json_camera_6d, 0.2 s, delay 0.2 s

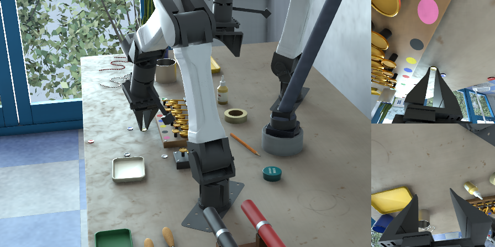R 147 -224 1840, -4 91 41, 17 41 -90, 75. L -110 7 1606, -15 66 73, -90 21 -37, 14. Camera 705, -3 -90 -43
{"right": {"position": [0.147, -0.224, 1.840], "rotation": [0.984, -0.038, 0.171, 0.172, 0.408, -0.897], "gripper": 0.075}, "left": {"position": [-0.110, 0.007, 1.606], "rotation": [0.399, 0.720, -0.568, -0.904, 0.206, -0.374], "gripper": 0.014}}

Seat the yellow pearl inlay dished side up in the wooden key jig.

{"right": {"position": [0.147, -0.224, 1.840], "rotation": [0.984, -0.038, 0.171, 0.172, 0.408, -0.897], "gripper": 0.075}, "left": {"position": [-0.104, -0.002, 1.595], "rotation": [0.402, 0.686, -0.607, -0.907, 0.204, -0.369], "gripper": 0.012}}
